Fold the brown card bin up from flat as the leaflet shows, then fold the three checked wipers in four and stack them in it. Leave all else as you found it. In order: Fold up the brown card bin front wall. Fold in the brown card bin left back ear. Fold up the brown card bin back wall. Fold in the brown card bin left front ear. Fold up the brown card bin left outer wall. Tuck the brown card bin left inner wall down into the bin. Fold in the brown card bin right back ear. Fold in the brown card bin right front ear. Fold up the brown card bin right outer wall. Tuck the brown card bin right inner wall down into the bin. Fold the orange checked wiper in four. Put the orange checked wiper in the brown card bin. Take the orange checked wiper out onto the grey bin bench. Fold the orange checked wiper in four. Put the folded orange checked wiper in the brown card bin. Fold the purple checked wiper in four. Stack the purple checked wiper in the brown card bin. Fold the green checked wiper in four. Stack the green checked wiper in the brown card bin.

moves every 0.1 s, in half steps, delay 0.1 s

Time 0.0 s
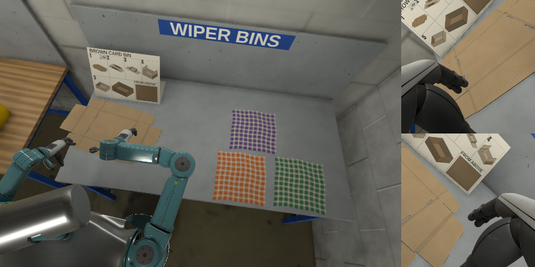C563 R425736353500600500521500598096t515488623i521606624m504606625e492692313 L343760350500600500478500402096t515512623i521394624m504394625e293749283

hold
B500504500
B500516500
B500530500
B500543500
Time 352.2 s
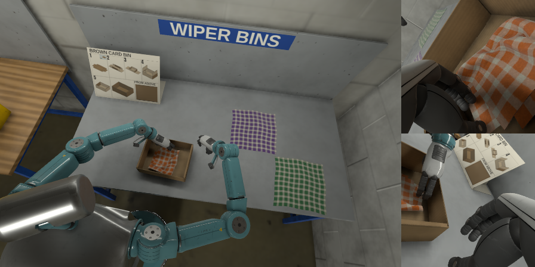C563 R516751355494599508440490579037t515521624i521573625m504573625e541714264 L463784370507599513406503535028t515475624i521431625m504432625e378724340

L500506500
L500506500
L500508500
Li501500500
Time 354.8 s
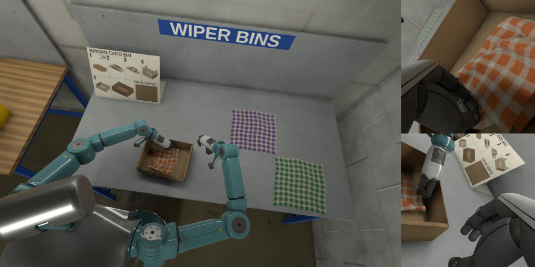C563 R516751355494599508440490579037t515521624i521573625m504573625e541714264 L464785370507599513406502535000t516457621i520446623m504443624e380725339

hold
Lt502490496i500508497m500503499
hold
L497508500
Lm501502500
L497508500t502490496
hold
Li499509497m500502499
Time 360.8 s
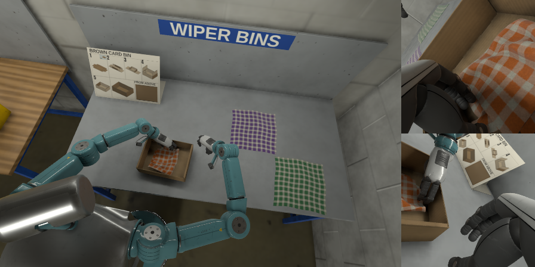C563 R516751355494599508440490579037t515521624i521573625m504573625e541714264 L465785371504600508405501532031t515477624i521431625m504430625e385724337

Lt501486497i500509498m500504499
L497506500499500501500t501487497i500510498m500505499
L497506500t501489497i500509498m500505499
Lt501492497i500507498m500505499
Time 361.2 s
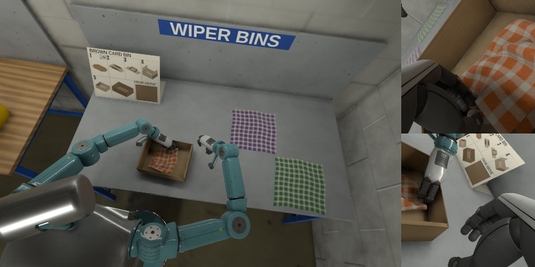C563 R516751355494599508440490579037t515521624i521573625m504573625e541714264 L465785371504600508405501532008t516461621i521440623m504436624e385724337

L500506500t500495499i500505499
L499508501t500499500i500502500m500502500
Lt499503502i500500501m500500501
L497508500t499504502
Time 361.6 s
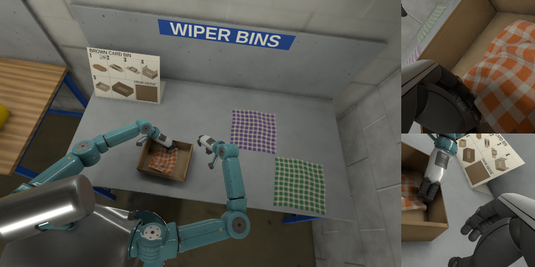C563 R516751355494599508440490579037t515521624i521573625m504573625e541714264 L466785371504600508405502532004t516460621i521442623m504440623e386724337

Li500499501m500499501
Lt499504502i500498502
Lt500501500i500499501m500501500
Lt500496499i500502500m500503500
Lt501490496i500506498m500505499
Lt501487495i499508497m500505498
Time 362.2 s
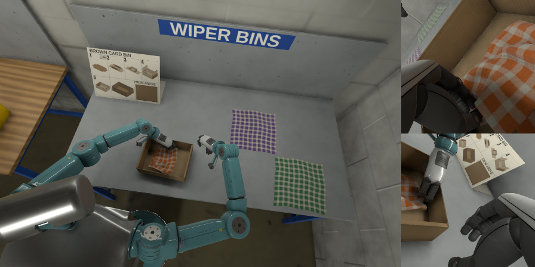C563 R516751355494599508440490579037t515521624i521573625m504573625e541714264 L466785370504600508405502532004t516461622i521444623m504441624e386724337

Lt501487495i499509497m500504498
hold
Lm500501500
Lt501487495m500501500
hold
L496508502i500510497m500501500
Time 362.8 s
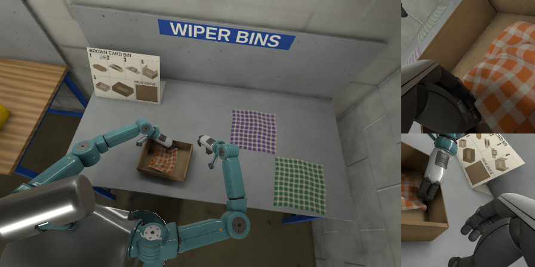C563 R516751355494599508440490579037t515521624i521573625m504573625e541714264 L466785370504600507405502532000t516460622i520444623m504445622e386724337

hold
Lm500501500
Lt501486495
Li499511497m500502500
hold
Lt501485494i499511496
Li500512496m500502499
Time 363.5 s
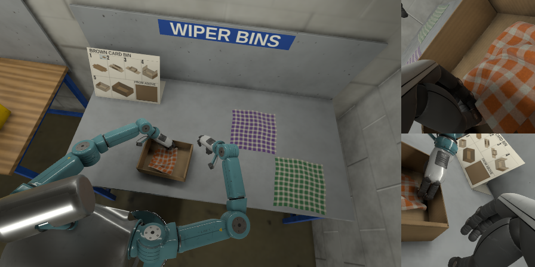C563 R516751355494599508440490579037t515521624i521573625m504573625e541714264 L466785370504600508405502532000t516460623i521444624m504447623e385724337

L499500501500500500500m500503499
hold
L497500500501500501500t501484494
L497494497
L497486497
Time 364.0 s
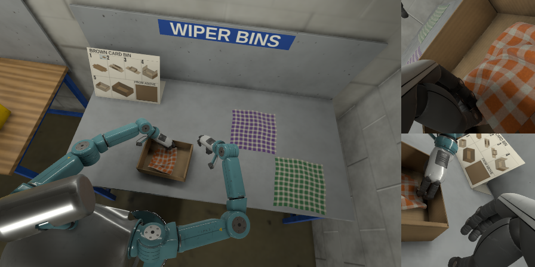C563 R516751355494599508440490579037t515521624i521573625m504573625e541714264 L465784370504600508405501531000t517460623i522445625m504447623e384724338

L499480499t501484494i498512495m501503499
L500480497
L500480494
L498482496t501484493m500503499
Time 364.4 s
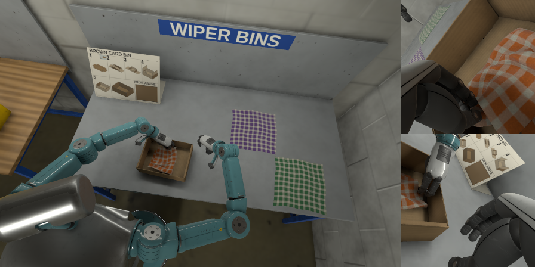C563 R516751355494599508440490579037t515521624i521573625m504573625e541714264 L465780370504600508405501532000t516459623i521445625m505447623e382722339

L499482499i499513495
L500480497
L500480497
L500482497m500503499e496482507
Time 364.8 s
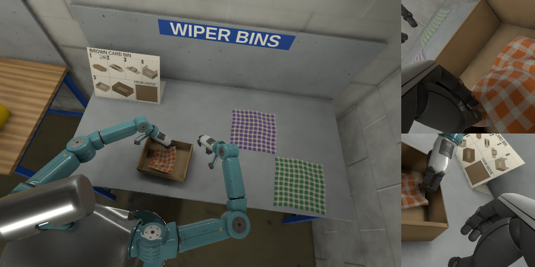C563 R516751355494599508440490579037t515521624i521573625m504573625e541714264 L465776369504600508405501532000t516459623i522445625m504448623e380720341

L500486497e496482507
L500490497t501483494e497488506
Lt501483493e499494504
hold
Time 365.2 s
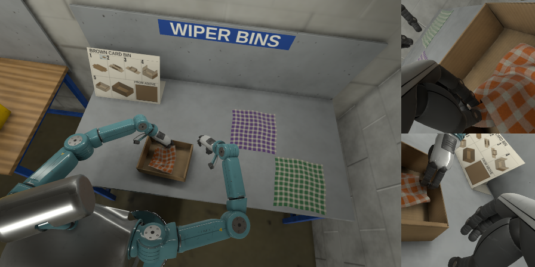C563 R516751355494599508440490579037t515521624i521573625m504573625e541714264 L465774368504600508405501532000t516459623i522445625m504448624e379717342

Lt501483493i498514494m500503498
hold
hold
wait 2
L500490497501500499500
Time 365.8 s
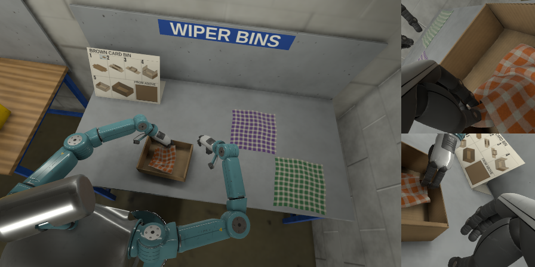C563 R516751355494599508440490579037t515521624i521573625m504573625e541714264 L465774369504600508405501532000t516458623i521444625m504449623e379717342

L498478496504498498500
L497466492506498497500
L495458488507498495500
L495452488508496494500
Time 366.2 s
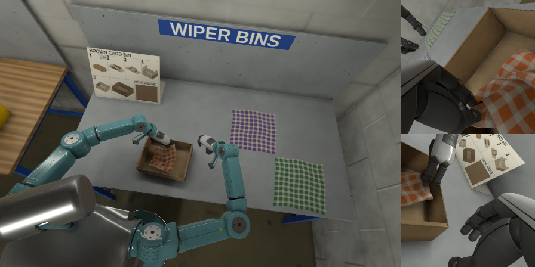C563 R516751355494599508440490579037t515521624i521573625m504573625e541714264 L465768367506599511405502531000t516458623i521444625m504449623e374714345

L495452488508496494500
L495452488507496495500
L495454488507498495500
L495454490508498494500
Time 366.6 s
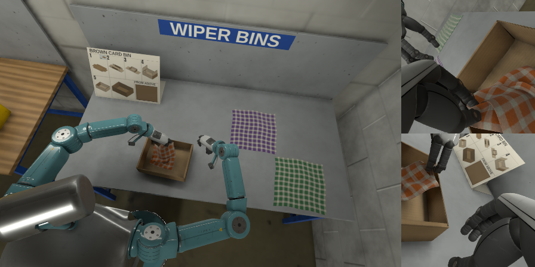C563 R516751355494599508440490579037t515521624i521573625m504573625e541714264 L464757365509598518404504528000t516458623i521444625m504449623e367709347

L495452490508496494500e479466508
L494452489508496494500
L494452489508498494500
L492452490508498494500
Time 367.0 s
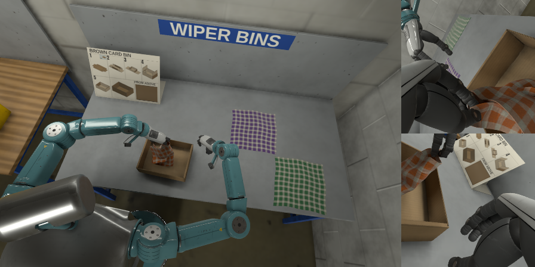C563 R516751355494599508440490579037t515521624i521573625m504573625e541714264 L463747363513596524404507526000t516458623i521444625m504449623e363702349

L490450491508498494500
L488450489508496494500
L488450489508496494500
L487450491508498494500e477470501
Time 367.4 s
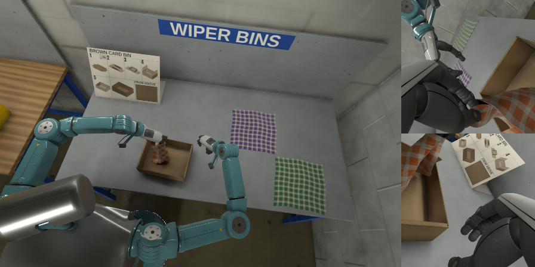C563 R516751355494599508440490579037t515521624i521573625m504573625e541714264 L460736361517594531403510524000t516458623i521444625m504449623e358697349

L487452494508498494500e476468500
L486454495508496494500
L484452494508496494500
L483454495510498492500
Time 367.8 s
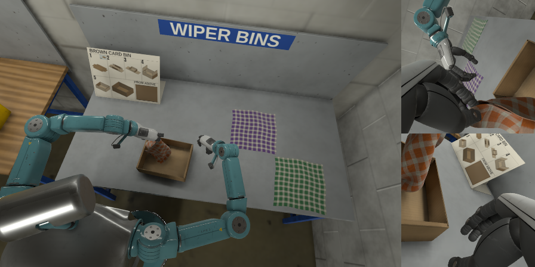C563 R516751355494599508440490579037t515521624i521573625m504573625e541715264 L458726359521590537403513523000t516458623i521444625m504449623e353690349

L484456497510498492500
L483458498508498494500
L482460500508498494500
L482462502508496494500
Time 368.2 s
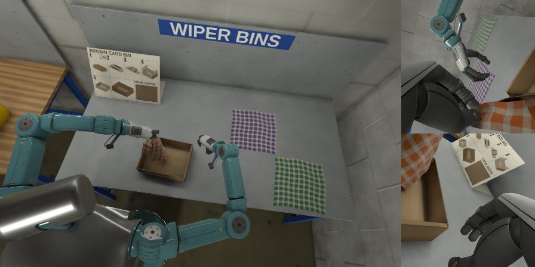C563 R516751355494599508440490579037t515521624i521573625m504573625e541715264 L454716359525586544404516522000t516458623i521444625m504449623e348687349

L480464504507496495500
L475464504507498495500
L471462506507498495500
L468464506507498495500e464484492
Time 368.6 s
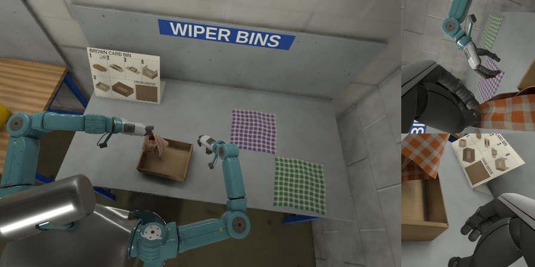C563 R517751355494599508440490579037t515521624i521573625m504573625e541715264 L449708360527583549404519521000t516458623i521444625m504449623e342684348

L464466508507498495500e460486491
L461466508507500495500e458488489
L459468509507498495500
L458468508508498494500
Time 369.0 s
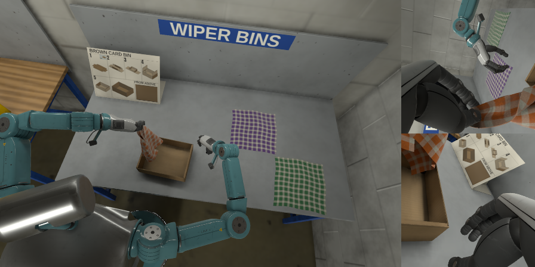C563 R516751355494599508440490579037t515521624i521573625m504573625e541714264 L441700362530579554405521521000t516458623i521444625m504449623e333681345

L455472508507498495500
L455474511507498495500
L457478509507498495500
L457480509507498495500
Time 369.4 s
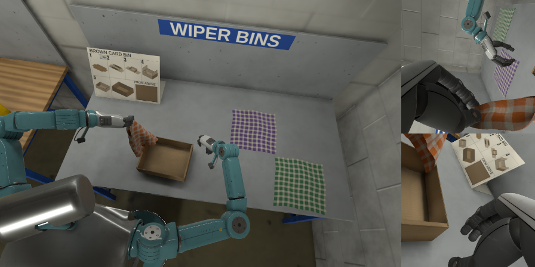C563 R516751355494599508440490579037t515521624i521573625m504573625e541714264 L432694364532575559405524521000t516458623i521444625m504449623e323682342

L457484509506498497500
L457486509504500498500
L457486509504500498500
L457486509
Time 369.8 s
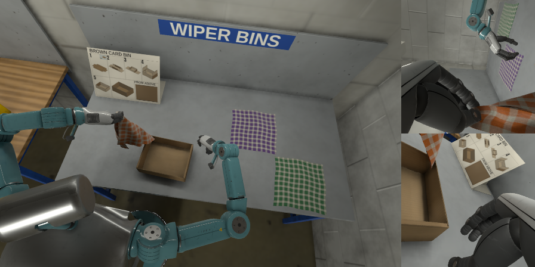C563 R516751355494599508440490579037t515521624i521573625m504573625e541714264 L422690366533571562406525521000t516458623i521444625m504449623e315683339

L455488511
L452490511503498500500
L452492511e462504476
L451492510503500500500e460504475
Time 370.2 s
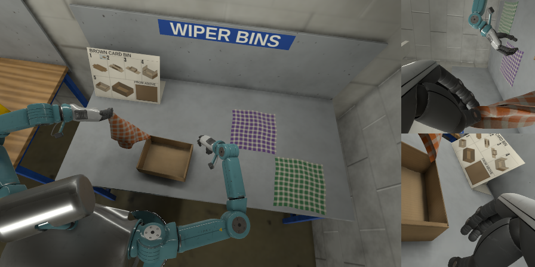C563 R516751355494599508440490579037t515521624i521573625m504573625e541714264 L412687368533570563406526521000t516458623i521444625m504449623e307685334

L452494511503500500500e463508475
L462496509
L472498507
L485500502
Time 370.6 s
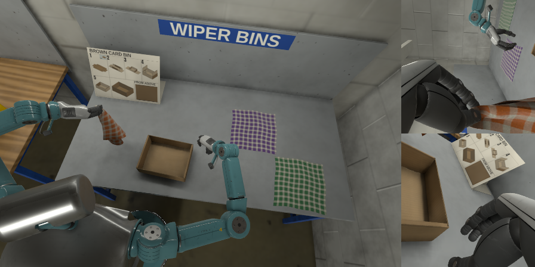C563 R516751355494599508440490579037t515521624i521573625m504573625e541714264 L403686370533569564406526521000t516458623i521444625m504449623e301686330

hold
hold
L501500501
hold
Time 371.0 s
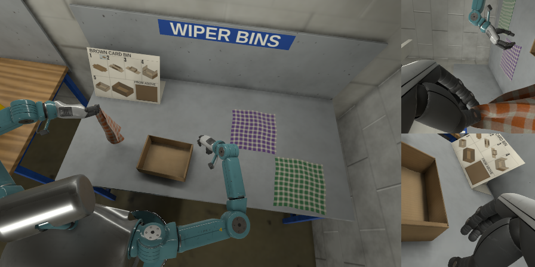C563 R516751355494599508440490579037t515521624i521573625m504573625e541714264 L402686370533569564406526521000t516458623i521444625m504449623e300687329

L500500500501500499500
hold
hold
hold
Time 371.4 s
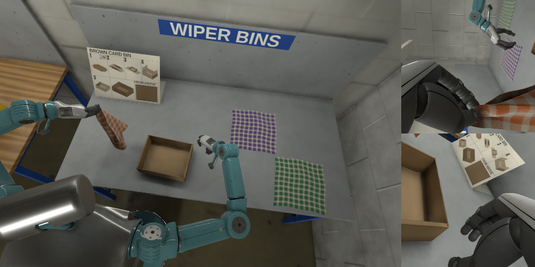C563 R516751355494599508440490579037t515521624i521573625m504573625e541714264 L402686370534568565406526521000t516458623i521444625m504449623e300687329

hold
hold
hold
hold
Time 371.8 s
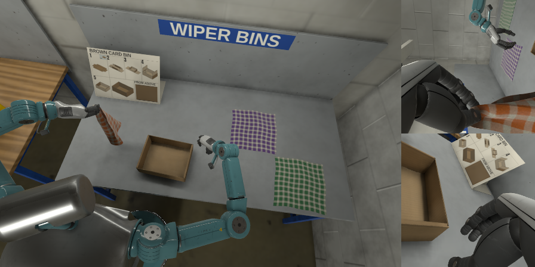C563 R516751355494599508440490579037t515521624i521573625m504573625e541714264 L402686370534568565406526521000t516458623i521444625m504449623e300687329

hold
hold
hold
hold
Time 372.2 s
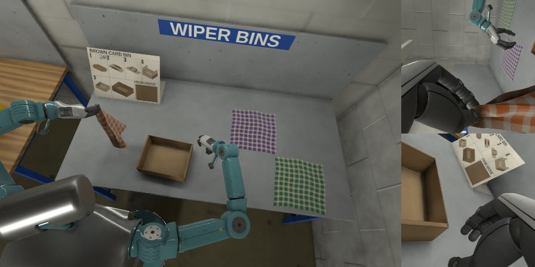C563 R516751355494599508440490579037t515521624i521573625m504573625e541714264 L402686370534568565406526521000t516458623i521444625m504449623e300687329

hold
hold
hold
hold
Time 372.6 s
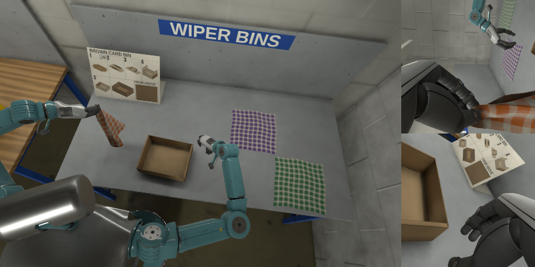C563 R516751355494599508440490579037t515521624i521573625m504573625e541714264 L402686370534568565406526521000t516458623i521444625m504449623e300687329

hold
hold
hold
hold
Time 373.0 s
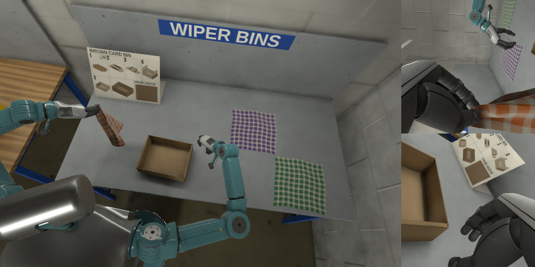C563 R516751355494599508440490579037t515521624i521573625m504573625e541714264 L402686370534568565406526521000t516458623i521444625m504449623e300687329

hold
hold
hold
hold
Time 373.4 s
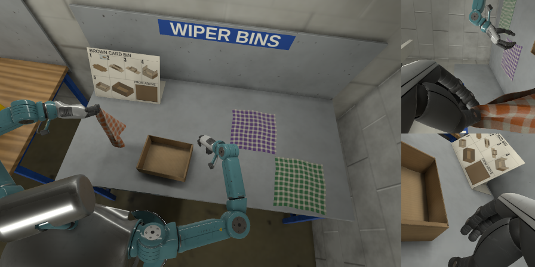C563 R516751355494599508440490579037t515521624i521573625m504573625e541714264 L402686370534568565406526521000t516458623i521444625m504449623e300687329

hold
hold
hold
hold
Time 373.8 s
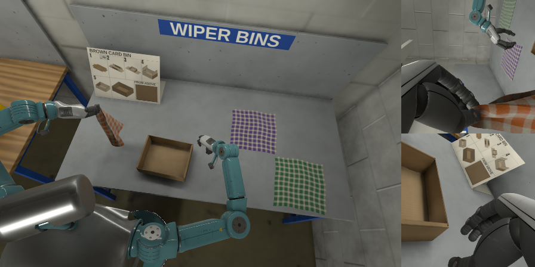C563 R516751355494599508440490579037t515521624i521573625m504573625e541714264 L402686370534568565406526521000t516458623i521444625m504449623e300687329

hold
hold
hold
hold
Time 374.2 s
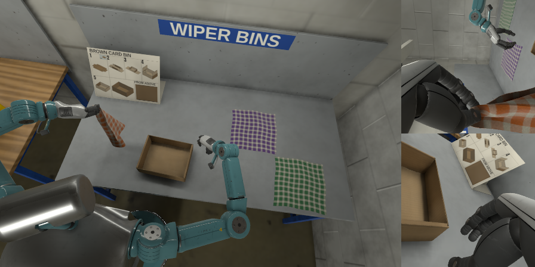C563 R516751355494599508440490579037t515521624i521573625m504573625e541714264 L402686370534568565406526521000t516458623i521444625m504449623e300687329

hold
hold
hold
hold
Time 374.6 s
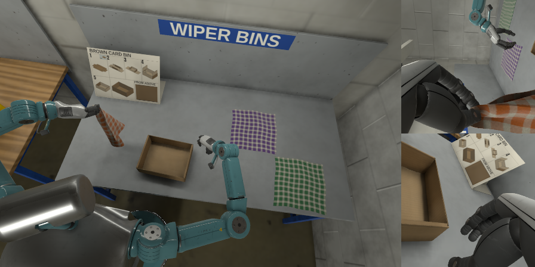C563 R516751355494599508440490579037t515521624i521573625m504573625e541714264 L402686370534568565406526521000t516458623i521444625m504449623e300687329

hold
hold
hold
hold
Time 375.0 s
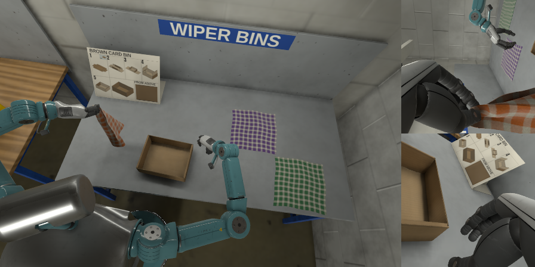C563 R516751355494599508440490579037t515521624i521573625m504573625e541714264 L402686370534568565406526521000t516458623i521444625m504449623e300687329

hold
hold
hold
hold
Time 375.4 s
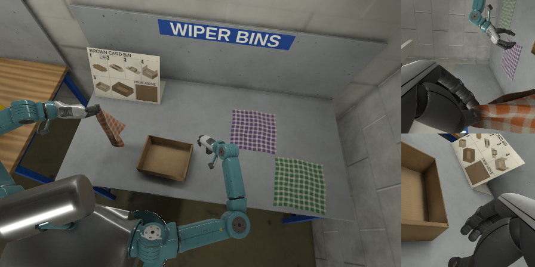C563 R516751355494599508440490579037t515521624i521573625m504573625e541714264 L402686370534568565406526521000t516458623i521444625m504449623e300687329

hold
hold
hold
hold
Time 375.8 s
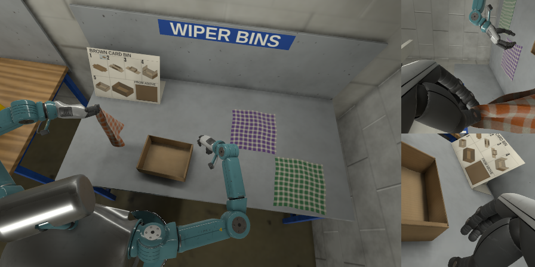C563 R516751355494599508440490579037t515521624i521573625m504573625e541714264 L402686370534568565406526521000t516458623i521444625m504449623e300687329

hold
hold
hold
hold
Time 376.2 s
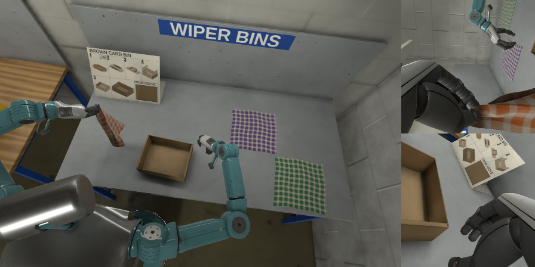C563 R516751355494599508440490579037t515521624i521573625m504573625e541714264 L402686370534568565406526521000t516458623i521444625m504449623e300687329

hold
hold
hold
hold
hold
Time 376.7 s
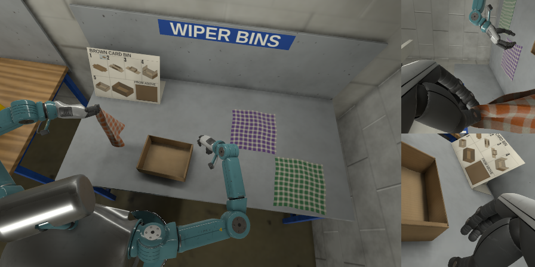C563 R516751355494599508440490579037t515521624i521573625m504573625e541714264 L402686370534568565406526521000t516458623i521444625m504449623e300687329

hold
R487498499503498503500
R472496499506494505500
R456494498509490508500
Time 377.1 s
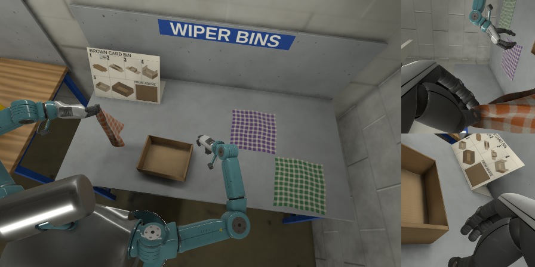C563 R513751355492599510438487578037t515521624i521573625m504573625e541715263 L402686370534568565406526521000t516458623i521444625m504449623e300687329

R442492499512486511500
R436494499512486514500
R436494499512486514500
R436494499512486514500
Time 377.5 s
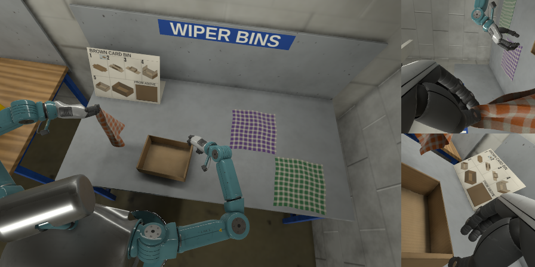C563 R500749355482597518432475569037t515521624i521573625m504573625e541717263 L402686371534568565406526521000t516458623i521444625m504449623e300687329

R436494499512486514500
R436496499513486512500
R438496500513486512500
R438496500511488512500
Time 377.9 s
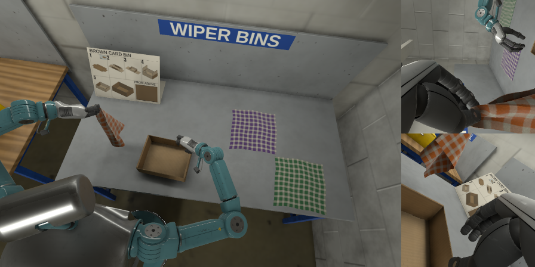C563 R486748356471592524429462559037t515521624i521573625m504573625e539721264 L402686370534568565406526521000t516458623i521444625m504449623e300687329

R436498499509490514500e492516515
R435498500508490512500
R436498502509492511500
R438498503508492512500
